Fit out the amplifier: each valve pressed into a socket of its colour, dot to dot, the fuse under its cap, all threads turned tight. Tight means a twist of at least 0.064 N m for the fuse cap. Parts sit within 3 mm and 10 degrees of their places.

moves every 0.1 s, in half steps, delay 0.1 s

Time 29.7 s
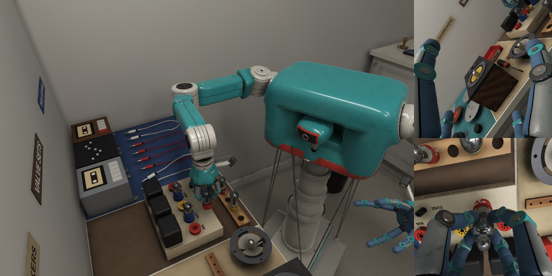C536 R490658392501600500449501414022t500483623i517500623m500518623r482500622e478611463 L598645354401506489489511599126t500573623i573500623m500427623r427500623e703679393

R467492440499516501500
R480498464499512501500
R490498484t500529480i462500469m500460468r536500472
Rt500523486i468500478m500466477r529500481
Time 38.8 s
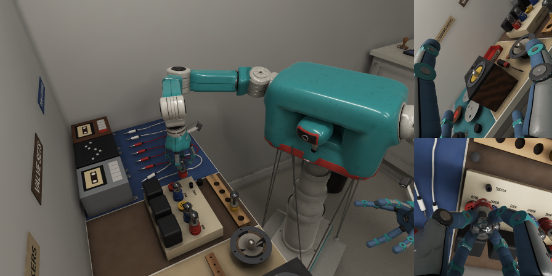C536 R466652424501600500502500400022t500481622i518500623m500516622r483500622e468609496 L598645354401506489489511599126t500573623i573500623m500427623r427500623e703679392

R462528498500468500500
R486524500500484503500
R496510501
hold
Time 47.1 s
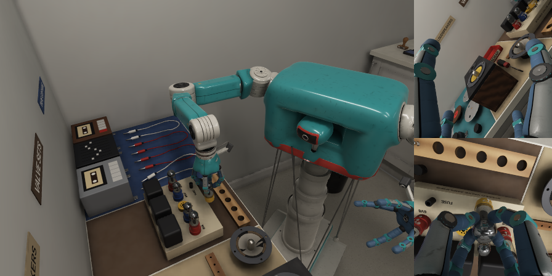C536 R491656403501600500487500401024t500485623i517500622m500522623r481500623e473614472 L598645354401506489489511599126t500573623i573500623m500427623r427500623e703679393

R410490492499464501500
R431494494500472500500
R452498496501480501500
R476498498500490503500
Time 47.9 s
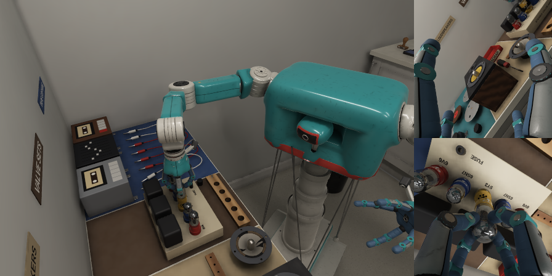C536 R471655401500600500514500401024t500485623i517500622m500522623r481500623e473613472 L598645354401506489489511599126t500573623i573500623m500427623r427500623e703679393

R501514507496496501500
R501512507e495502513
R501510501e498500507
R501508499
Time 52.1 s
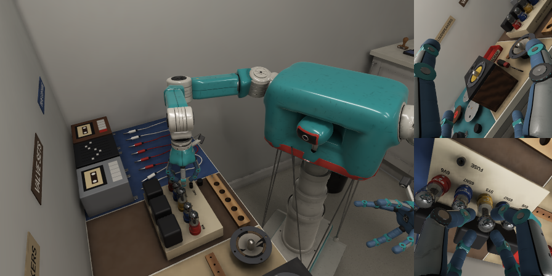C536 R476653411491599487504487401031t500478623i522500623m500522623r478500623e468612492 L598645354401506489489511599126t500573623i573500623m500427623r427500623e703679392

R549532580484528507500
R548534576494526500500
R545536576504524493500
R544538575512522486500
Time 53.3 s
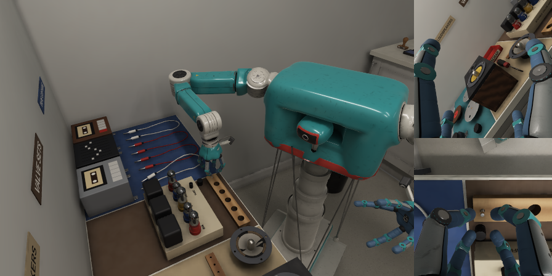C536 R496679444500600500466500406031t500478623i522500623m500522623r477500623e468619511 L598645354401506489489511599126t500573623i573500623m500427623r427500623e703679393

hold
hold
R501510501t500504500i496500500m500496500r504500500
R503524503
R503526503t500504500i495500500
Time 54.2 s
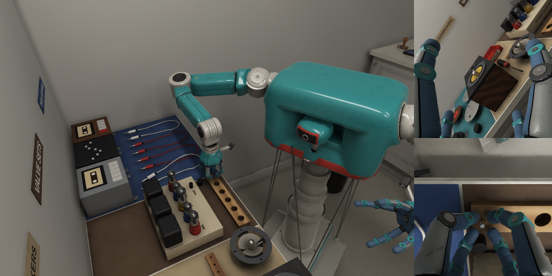C536 R496686444500600500466500406018t500485623i515500623m500517623r483500623e468622511 L598645354401506489489511599126t500573623i573500623m500427623r427500623e703679393

Rt500504500i495500500m500496500r504500500
Rt500504500i495500500m500496500r504500500
Rt500504500i495500500m500496500r505500500
Rt500504500i495500500m500495500r505500500
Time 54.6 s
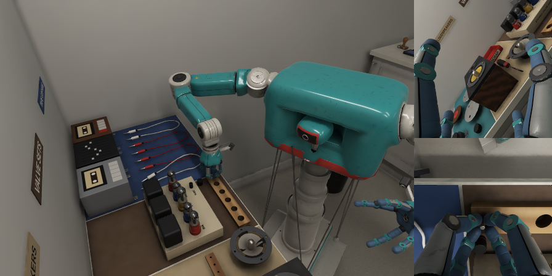C536 R496686445500600500466500406009t500490623i510500623m500512623r487500623e468622511 L598645354401506489489511599126t500573623i573500623m500427623r427500623e703679393

Rt500504500i494500500m500495500r505500500
R500494500t500504500m500495500r505500500
R500476500t500501499i497500498m500498499r502500499
R500458500t500505497i491500494m500492495r509500495
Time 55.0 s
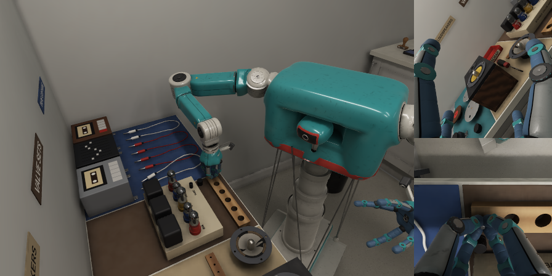C536 R496685445500600500466500406003t500493624i507500625m500509624r490500624e468622511 L598645354401506489489511599126t500573623i573500623m500427623r427500623e703679393

R497442497t500509494i485500490m500486491r515500491
R492434491497500503500t500511493i482500488m500484489r517500488
R481434483494500506500i483500489m500485490r517500489
R474442473493500507500i484500490m500485491
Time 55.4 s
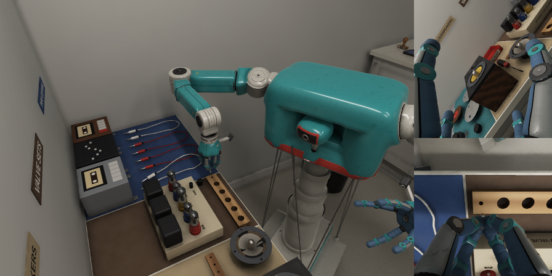C536 R494671442498600497466497406001t500494622i505500623m500508622r491500623e468615511 L598645354401506489489511599126t500573623i573500623m500427623r427500623e703679393

R467454462493500507500
R461466457496500504500
R450476448501500499500
R443484441506500494500
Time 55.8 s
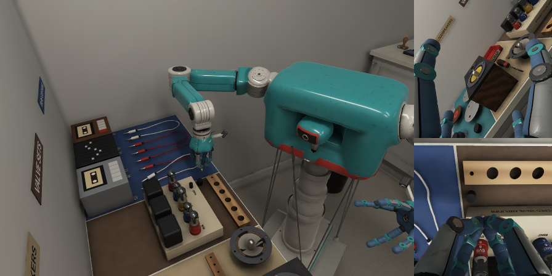C536 R484663433496600495466494406001t500494622i505500623m500508622r491500623e468613505 L598645354401506489489511599126t500573623i573500623m500427623r427500623e703679393

R453492448509500495500
R468498464509500495500
R485500484
hold
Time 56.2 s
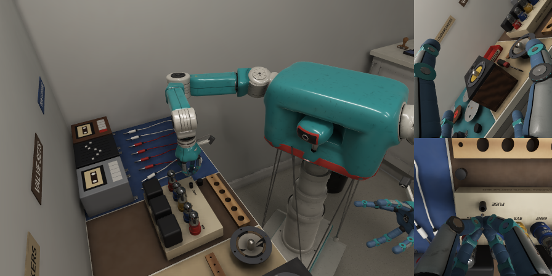C536 R477662424500600500466500406001t500494622i505500623m500508622r491500623e468615497 L598645354401506489489511599126t500573623i573500623m500427623r427500623e703679393

hold
hold
R501508501498500504500
R504520502497500508500
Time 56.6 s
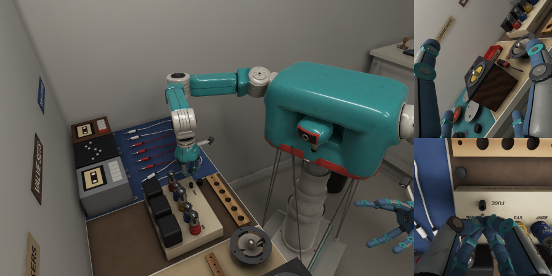C536 R477663424499600500466499406001t500494622i505500623m500508622r491500623e468615496 L598645354401506489489511599126t500573623i573500623m500427623r427500623e703679393

R504522502
R501516501m499486491
R500512500
R501510501m499486491
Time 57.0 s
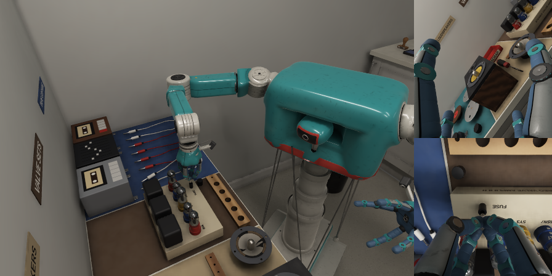C536 R477668424496600499466498406001t500494622i505500623m500508622r491500623e468617497 L598645354401506489489511599126t500573623i573500623m500427623r427500623e703679393

R501508501m499486491
R500508500i485500491m499486492
R500504500m499486492
Rm499486491
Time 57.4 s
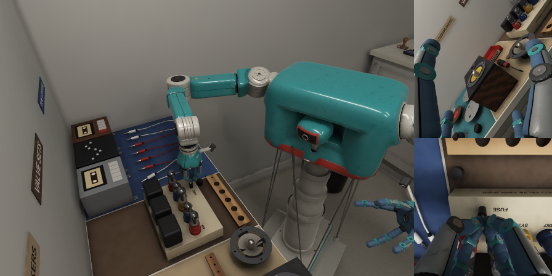C536 R477670424496600499466498406001t500494622i505500623m500508622r491500623e468618497 L598645354401506489489511599126t500573623i573500623m500427623r427500623e703679393

Rm498486491
Rm498486491
R501498501m498486491
R501506501m498486492
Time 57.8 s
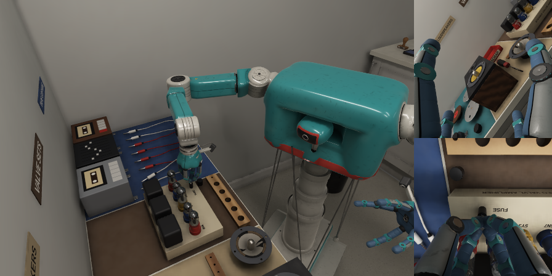C536 R477670425496600499466498406001t500494622i505500623m500508622r491500623e468618497 L598645354401506489489511599126t500573623i573500623m500427623r427500623e703679393

R500514500m498486492
R500516500m498486492
R501510501m498486492r518499489
R501504501m498486492
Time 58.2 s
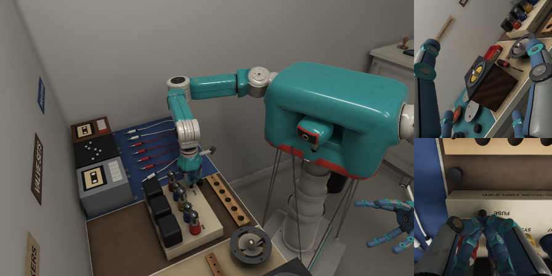C536 R477673425496600499466498406001t500494622i505500623m500508622r491500623e468619497 L598645354401506489489511599126t500573623i573500623m500427623r427500623e703679393

Rm498486492
Rm498486492
Rt499509495m498486492
Rt499507496i488500493m498489494r514500492
R500496500t500502499i496500498m499496498r505500498
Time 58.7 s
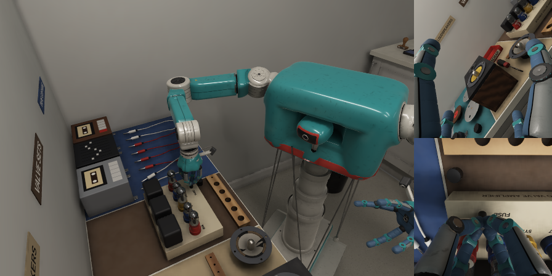C536 R477674425496600499466498406001t500494622i505500623m500508622r491500623e468620497 L598645354401506489489511599126t500573623i573500623m500427623r427500623e703679393

Rt500499500i501500500m500501500r499500500
Rt500498500i502500500m500502500r498500500
Rt500497500i503500500m500503500r497500500
Rt500496500i504500500m500504500r496500500
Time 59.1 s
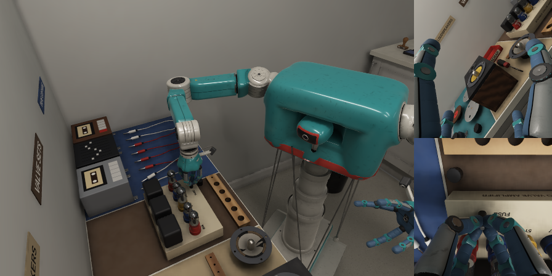C536 R477673424496600499466498406004t500492623i507500624m500510623r489500624e468620497 L598645354401506489489511599126t500573623i573500623m500427623r427500623e703679393

Rt500492500i510500500m500508500r493500500
Rm500506500r495500500
Rt500495500
R501494501t500497501i504500500m500503501r498500500
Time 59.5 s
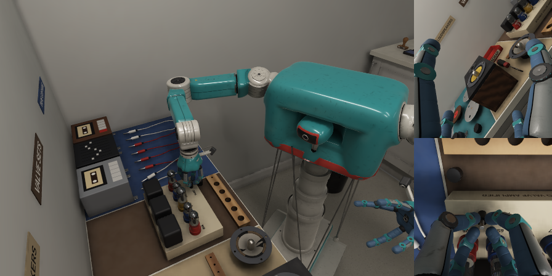C536 R477673424496600499466498406017t500485623i514500623m500516623r484500623e468620497 L598645354401506489489511599126t500573623i573500623m500427623r427500623e703679393

R501478501t500490501i511500500m500510501r490500500
R501458501499498501500t500486500i514500500m500514500r486500500e500474500
R504454507498476504500r488500500
R507458516498452507500i507500500
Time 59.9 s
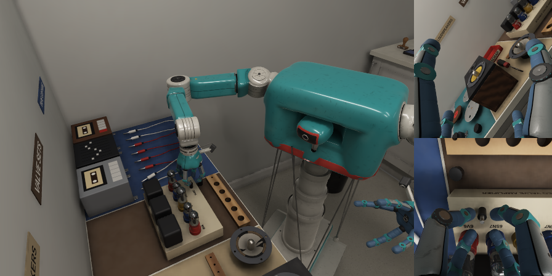C536 R477668425495600498469497405039t500473623i526500623m500526623r474500623e468615497 L598644354401506489489511599126t500573623i573500623m500427623r427500623e703678393

R508476520498446507500t500498500m500503500
R507490519497446506500
R508502517497446506500
R507506519498442507500
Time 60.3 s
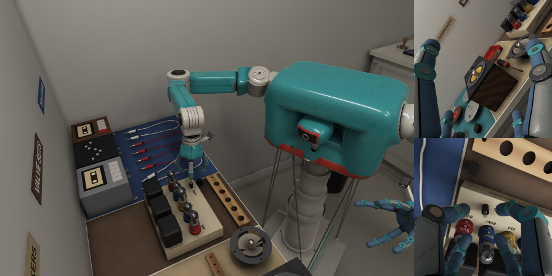C536 R479664428492600495505495400048t500469623i531500623m500530623r469500623e468614502 L598645354401506489489511599126t500573623i573500623m500427623r427500623e703678393

R508510523500428506500
R512512527500414506500
R512514527501416504500
R509514524503422503500
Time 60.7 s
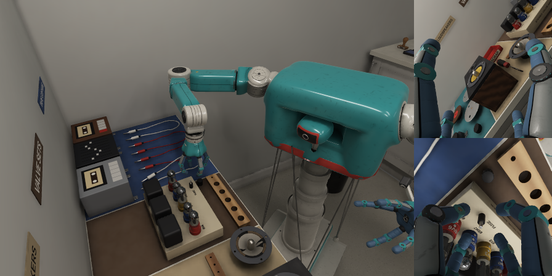C536 R481667433492599489563496422048t500469623i531500623m500531623r469500623e468614510 L598645354401506489489511599126t500573623i573500623m500427623r427500623e703678393

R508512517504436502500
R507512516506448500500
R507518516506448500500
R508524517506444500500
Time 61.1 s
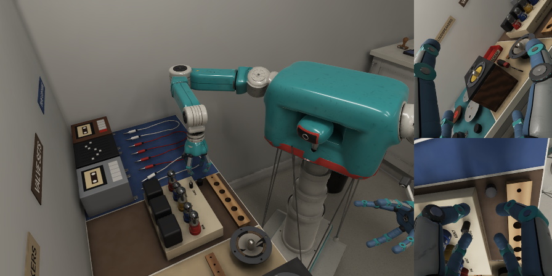C536 R482670437497599490591499459048t500469623i531500623m500531623r469500623e469614513 L598645354401506489489511599126t500573623i573500623m500427623r427500623e703678393

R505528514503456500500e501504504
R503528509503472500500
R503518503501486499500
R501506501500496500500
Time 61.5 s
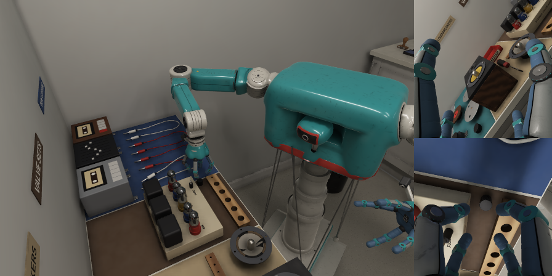C536 R483676440499600492599500486048t500469623i531500623m500531623r469500623e469615514 L598645354401506489489511599126t500573623i573500623m500427623r427500623e703679392

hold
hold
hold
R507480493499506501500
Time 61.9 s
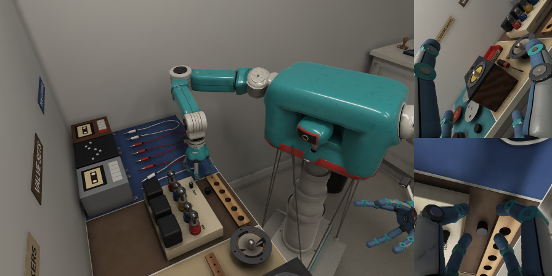C536 R484677440499600492599500488048t500469623i531500623m500531623r469500623e469616514 L598645354401506489489511599126t500573623i573500623m500427623r427500623e703679392

R513462482500512503500
R520456469503518503500
R525464462506524500500
R525494465509524497500
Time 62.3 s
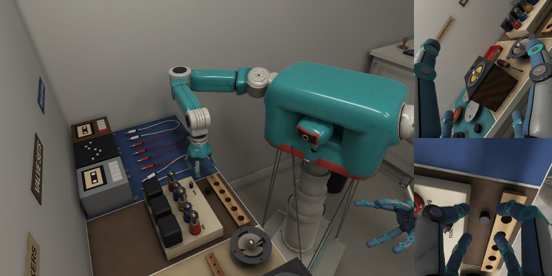C536 R486671436497600493598501480048t500469623i531500623m500531623r469500623e468615509 L598645354401506489489511599126t500573623i573500623m500427623r427500623e703679392

R520524472510518496500
R512536483507510496500
R506534492504504496500
R503520497
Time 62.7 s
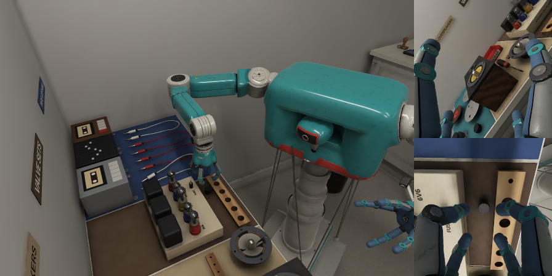C536 R490674430499600500594501467048t500469623i531500623m500531623r469500623e468619499 L598645354401506489489511599126t500573623i573500623m500427623r427500623e703679392

hold
hold
hold
R501506499t500508500i491500500m500492500r509500500
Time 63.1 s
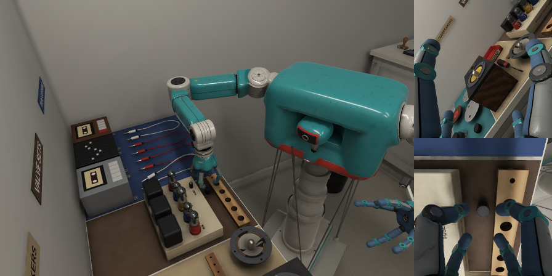C536 R491677429500600500594500466048t500469623i531500623m500531623r469500623e468621498 L598645354401506489489511599126t500573623i573500623m500427623r427500623e703679392

R503514497t500502499i496500499m500497499r504500499
R504518499t500506498i491500497m500491497r509500497
R503522500t500505500i495500500m500495500r505500500
R501524501t500503501i497500501m500498501
